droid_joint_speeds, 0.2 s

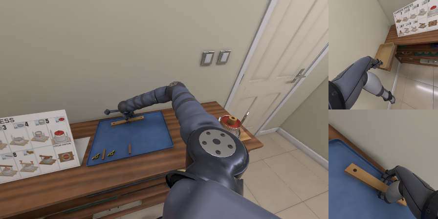R joints 84 54 -108 79 50 -57 87, 631 -432 870, 0 0 -100, 75 -66 0, 25, tips 15 28 124, 24 67 125, 7 68 125, -10 40 62, -21 39 57. L joints 67 121 -34 120 113 -77 11, 311 461 1235, 0 0 -100, -100 0 0, 96, tips 15 12 123, 21 -106 124, 4 -106 125, -13 -107 122, -28 -104 102. Torso joints 719. Base. Head -59 39. Camera 95 -73 1442, 41 -67 -63, -85 -52 0

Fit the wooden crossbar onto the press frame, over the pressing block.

[0.04, 0.02, 0.02, 0.03, 0.02, -0.04, -0.03, 0.90, 0.000, 0.000, 0.000, -0.004, -0.005, 0.000, 0.000, 0.000, 0.000, 0.000, 0.000, -0.008, 0.000, 0.005, -0.009, 0.00, 0.00, 0.00, 0.00, 0.00, 0.00, 0.00, 0.00, 0.000, 0.000, 0.000, 0.000, 0.000, 0.000, 0.000, 0.000, 0.000, 0.000, 0.000, 0.000, 0.000, 0.000, 0.000, 0.000, 0.000, 0.000, 0.00, 0.00, 0.00]
